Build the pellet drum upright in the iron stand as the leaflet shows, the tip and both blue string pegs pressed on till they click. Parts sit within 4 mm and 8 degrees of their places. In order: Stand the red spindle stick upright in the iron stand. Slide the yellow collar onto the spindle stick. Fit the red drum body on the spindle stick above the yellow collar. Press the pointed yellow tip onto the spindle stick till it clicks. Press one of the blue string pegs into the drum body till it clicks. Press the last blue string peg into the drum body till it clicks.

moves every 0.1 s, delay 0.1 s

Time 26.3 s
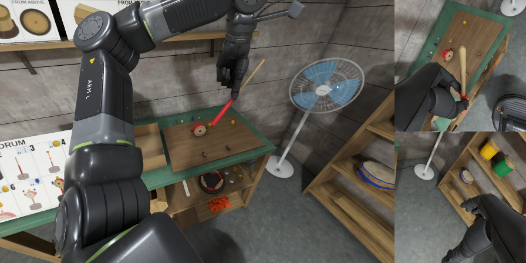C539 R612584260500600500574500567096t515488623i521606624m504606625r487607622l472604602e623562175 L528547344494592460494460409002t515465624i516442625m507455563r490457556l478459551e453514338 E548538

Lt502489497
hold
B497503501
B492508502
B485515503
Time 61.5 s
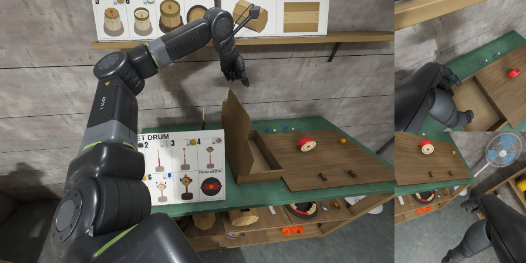C539 R613584260500600500574500567096t515488623i521606624m504606625r487607622l472604602e622563175 L547551382550581470486473405035t515488624i515418626m506456574r491460566l479461560e448533346 E548538

B550465488
B553463488
B554462488
B554462487
B553462487
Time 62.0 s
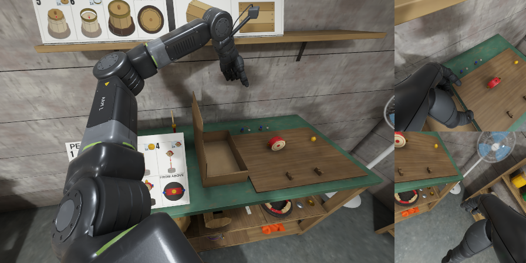C539 R612584260500600500574500567096t515488623i521606624m504606625r487607622l472604602e620562175 L546552383549582470486473405035t515488624i515418626m506456574r491460566l479461560e445533345 E548538

B550464488
B546467489
B541471490
B533477492
B525483495
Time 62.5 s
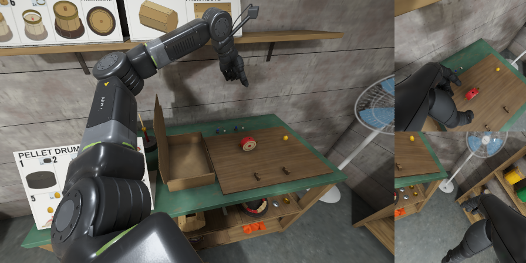C539 R612584260499600500574500567096t515488623i521606624m504606625r487607622l472604602e620562175 L546552382549582470486473405035t515488624i515418626m506456574r491460566l479461560e445533346 E548538

B516489497
B507495498
hold
hold
hold
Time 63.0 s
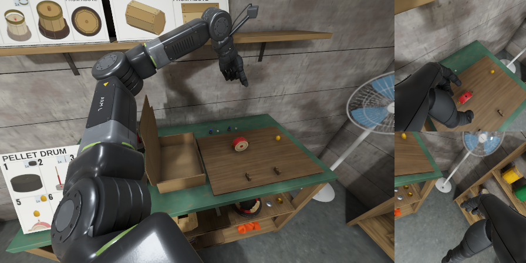C539 R612584260500600500574500567096t515488623i521606624m504606625r487607622l472604602e623562175 L545551382549582470486473405035t515488624i515418626m506456574r491460566l479461560e448533346 E548538

hold
hold
hold
hold
hold
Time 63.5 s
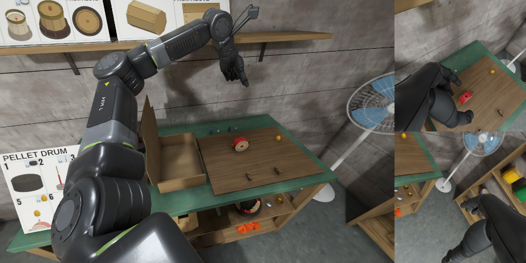C539 R612584260500600500574500567096t515488623i521606624m504606625r487607622l472604602e623562175 L546552383549582470486473405035t515488624i515418626m506456574r491460566l479461560e449533346 E548538

L506507498499497501500
L516518498498494503500
L527530497498490505500
L533537498497487506500
L534542497498486507500
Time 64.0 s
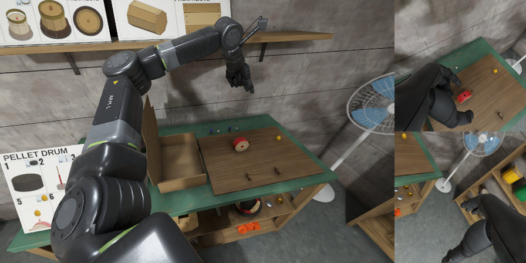C539 R612584260500600500574500567096t515488623i521606624m504606625r487607622l472604602e623562175 L554560382548583472497470405035t515488624i515418626m506456574r491460566l479461560e455533347 E548538

L532544498499487507500e539499502
L528547499501488507500e538502501
L523549500503489507500e536505500
L515552502506491507500e530511501
L507552504509494507500e523512501
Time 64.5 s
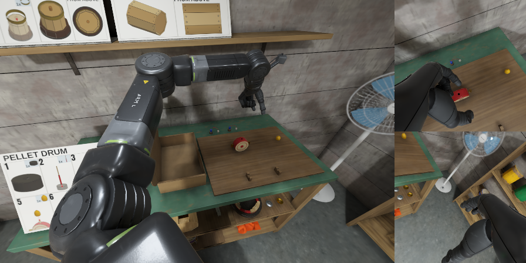C539 R612584260500600500574500567096t515488623i521606624m504606625r487607622l472604602e623562175 L567584383543589482521471406035t515488624i515418626m506456574r491460566l479461560e473533349 E548538

L496552506513498507500
L487551507516501507500
L481550507517502506500
L480549507516503506500
L484547506514503505500e499526505
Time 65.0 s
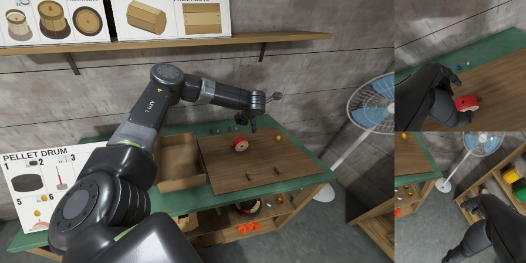C539 R612584260500600500574500567096t515488623i521606624m504606625r487607622l472604602e623562175 L563611387532595505524497403035t515488624i515418626m506456574r491460566l479461560e478541350 E548538

L488543505510502503500e501526503
L493533502506501502500
L496522500
L499510499
hold
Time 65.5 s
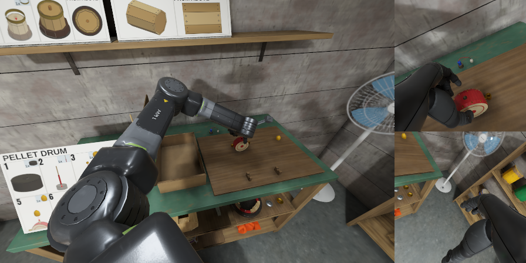C539 R612584260500600500574500567096t515488623i521606624m504606625r487607622l472604602e623562175 L559628389528595516521510403035t515488624i515418626m506456574r491460566l479461560e479551351 E548538

hold
hold
L500506500t500495500i500505500
L500514500
L500517500500501500500i500505500
L500512500t500496500i500505500
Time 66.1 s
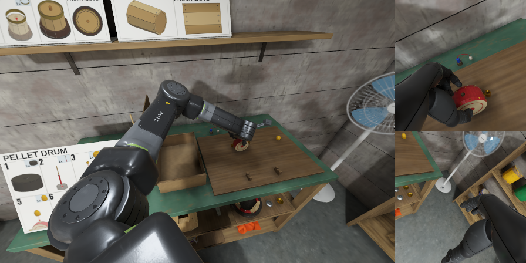C539 R612584260500600500574500567096t515488623i521606624m504606625r487607622l472604602e623562175 L559632389528595516521510403029t515484624i515423626m506456574r491460566l479461560e480553351 E548538

L500506500t500496500i500505500
Li500506500
Lt500496500i500506500
Lt499496500i499506500
Li499506500
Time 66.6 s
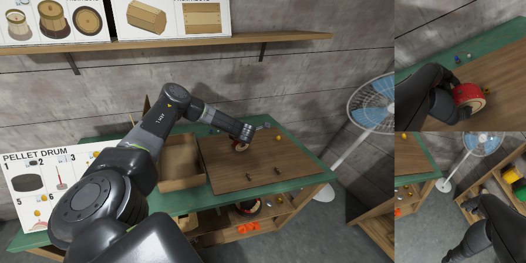C539 R612584260500600500574500567096t515488623i521606624m504606625r487607622l472604602e623562175 L559635390528595516520510403021t516479624i515430626m506456574r491460566l479461560e481555351 E548538

Lt500498500i500504499
Lt501492498i502510497m500500498r500499498l500500498
Lt502485496i503516495m500500497r500500497l500500497
Lt501483496i502517495m500500497
Lt501482496m500500497r499500497l501500497
Lm500500497r500500497
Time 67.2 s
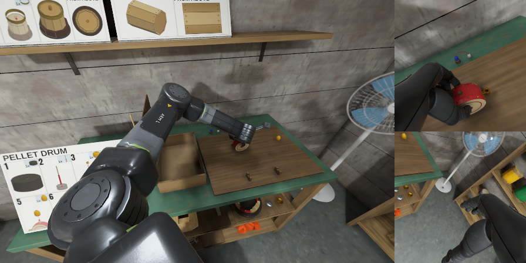C539 R612584260500600500574500567096t515488623i521606624m504606625r487607622l472604602e623562175 L559635390528595516520510403019t515478624i515432625m506456571r491460563l479461557e481555351 E548538

Lm500500497l501499498
Lm500500497r500500497l500500498
hold
Lm500500497r499500497l500500498
L499499500
Lm500500497r500499498l500499498
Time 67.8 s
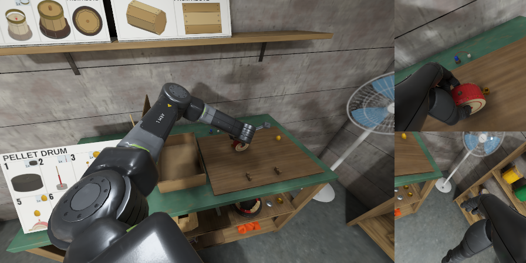C539 R612584260500600500574500567096t515488623i521606624m504606625r487607622l472604602e623562175 L559635390528595516520510403019t515478624i515432625m506456566r490460559l479461553e481555351 E548538

hold
hold
L499488500m500499499r500498499l500499499e498493500
L499475500e494486500
L499458499e490478500
L497449498e486475499
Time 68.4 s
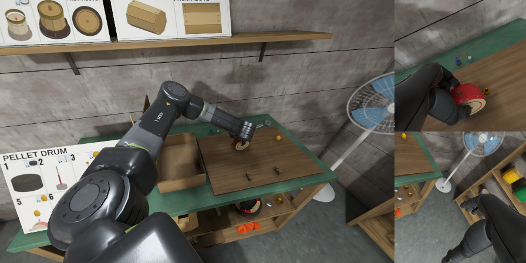C539 R612584260500600500574500567096t515488623i521606624m504606625r487607622l472604602e623562175 L559631390528595516520510403019t515478624i515432625m506455563r490458556l478459551e480553351 E548538

L492444496e482472498
L487444495
L482446492
L479447491
L476448490e470480495
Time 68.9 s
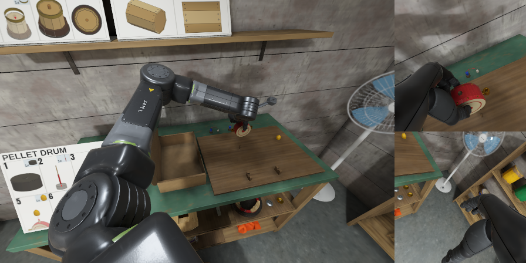C539 R612583260500600500574500567096t515488623i521606624m504606625r487607622l472604602e623562175 L555604388528595516520510403019t515478624i515432625m506455563r490458556l478459551e470540350 E548538

L475448490500500501500e471481494
L474448490501501501500e471484493
L474450490e470487492
L473450491501502500500
L472450492501503500500
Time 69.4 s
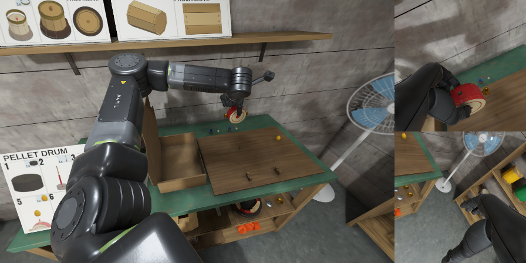C539 R612584260500600500574500567096t515488623i521606624m504606625r487607622l472604602e623563175 L543580384528595516519511403019t515478624i515432625m506455563r490458556l478459551e455533348 E548538

L470451492501503501500
L469451492502503500500
L469452492502504500500e472498490
L469452493502505500500e474497489
L471456493502505500500
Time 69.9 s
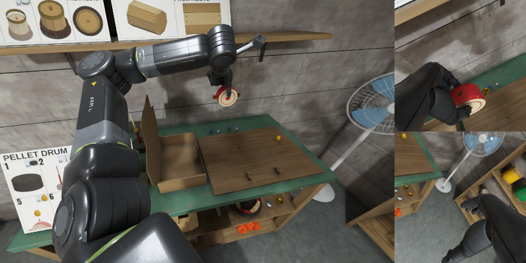C539 R612584260500600500574500567096t515488623i521606624m504606625r487607622l472604602e623562175 L528556380529594518514514402019t515478624i515432625m506455563r490458556l478459551e440531343 E548538

L474463494502504500500
L481472496502503500500
L487480497501502500500
L494489498
hold
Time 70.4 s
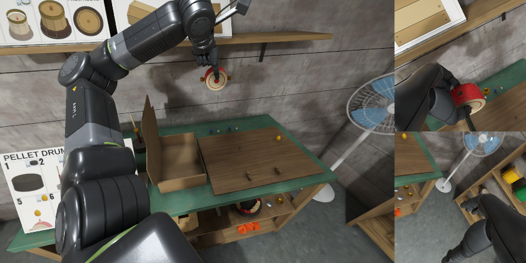C539 R612584260500600500574500567096t515488623i521606624m504606625r487607622l472604602e623562175 L517540378530593518508517402019t515478624i515432625m506455563r490458556l478459551e432532340 E548538

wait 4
L500499499
hold
hold
L501499499 B497502504
B490507517
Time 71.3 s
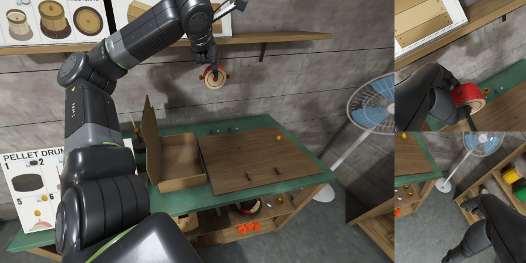C539 R612584260500600500574500567096t515488623i521606624m504606625r487607622l472604602e623562175 L516539378530594518507517402019t515478624i515432625m506455563r490458556l478459551e432532340 E548538

B480515535
B471521551
B464525560
B463525562
B465524558
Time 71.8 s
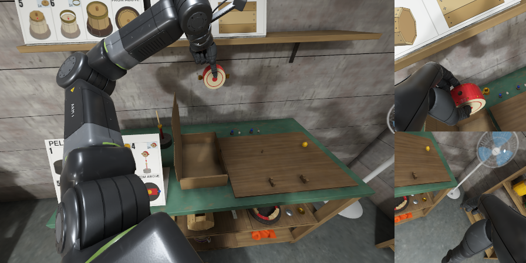C539 R611584260500600500574500567096t515488623i521606624m504606625r487607622l472604602e622562174 L516539378530594518508517402019t515478624i515432625m506455563r490458556l478459551e430532339 E548538

B472519547
B482512530
B493504513
hold
hold
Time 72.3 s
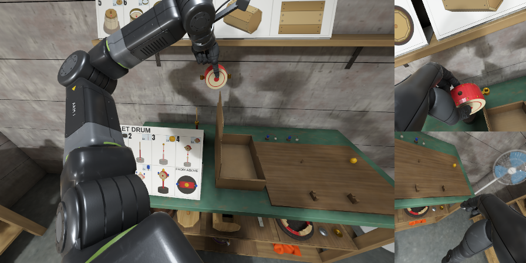C539 R613584260500600500574500567096t515488623i521606624m504606625r487607622l472604602e625563174 L518538377531593518507517402019t515478624i515432625m506455563r490458556l478459551e435531340 E548538

L500500501
hold
hold
hold
hold
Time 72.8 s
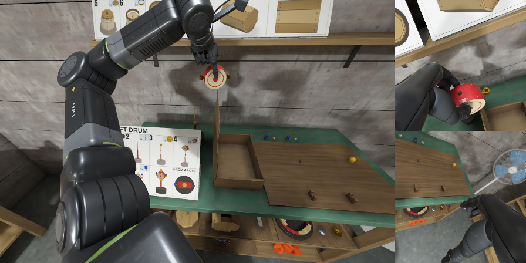C539 R612584260500600500574500567096t515488623i521606624m504606625r487607622l472604602e623562175 L517539378530594518508517402019t515478624i515432625m506455563r490458556l478459551e432532340 E548538

hold
hold
hold
L492504505
L484511512
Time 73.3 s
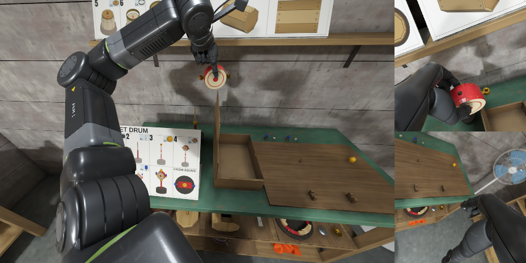C539 R612584260500600500574500567096t515488623i521606624m504606625r487607622l472604602e623562175 L517539378530594518507517402019t515478624i515432625m506455563r490458556l478459551e432532340 E548538

L475518521499501500500
L471523527498501500500t500482496i503516496r499499500l500499500
L470528532498501500500
L473530534498502500500
L478532535498503500500
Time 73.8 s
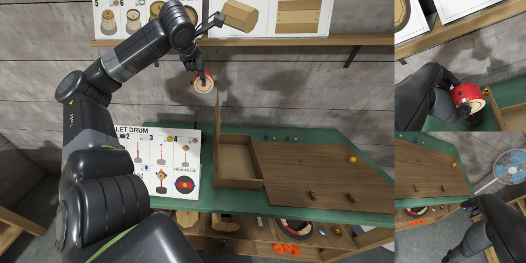C539 R612584260500600500574500567096t515488623i521606624m504606625r487607622l472604602e623562175 L505548389531594516506515401019t514477624i515432625m506455563r490457556l478458551e424543339 E548538

L483534535497504500500
L489536535497505501500
L494536535497505500500
L497534532498504500500
L498531526498504500500t503483496
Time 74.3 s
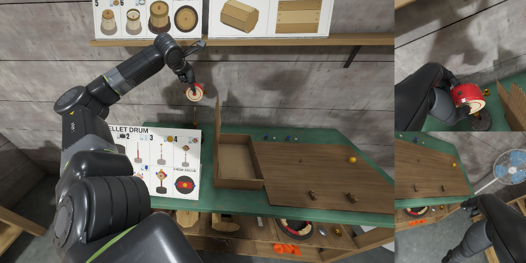C539 R612584260500600500574500567096t515488623i521606624m504606625r487607622l472604602e623562175 L497566406531595508499509400019t513477624i516432625m506455563r490457556l478458551e420552337 E548538

L500524517
L501518509499502500500
L501509503
hold
hold
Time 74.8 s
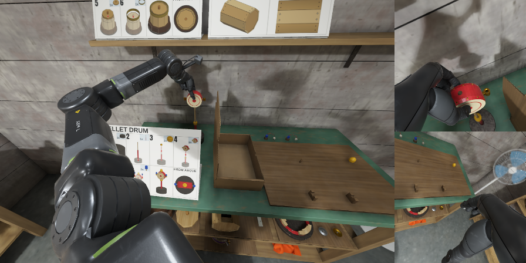C539 R612584260500600500574500567096t515488623i521606624m504606625r487607622l472604602e623562175 L497578415531595504494506400019t514477624i516432625m506455563r490457556l478458551e421552338 E548538

hold
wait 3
L501497499
Lt504483496
hold
hold
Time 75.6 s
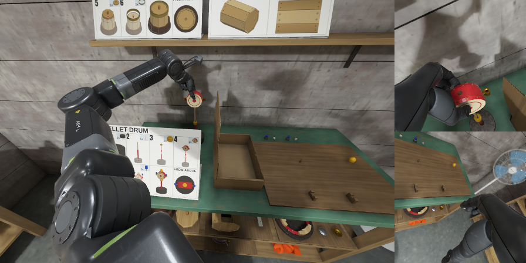C539 R612584260500600500574500567096t515488623i521606624m504606625r487607622l472604602e623562175 L497578415531595504494506400019t515477624i516432625m506455563r490457556l478458551e421552338 E548538

L500499498
L500501498
L499503497
L500504497
L500505497
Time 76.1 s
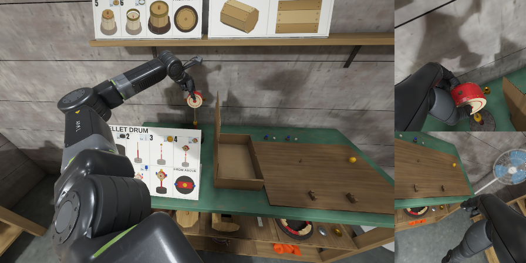C539 R612584260500600500574500567096t515488623i521606624m504606625r487607622l472604602e623562175 L497579414531595504494506400019t517478624i516432625m506455563r490457556l478458551e421553338 E548538

L500505498
L500505499
L500504499t500483496
hold
hold
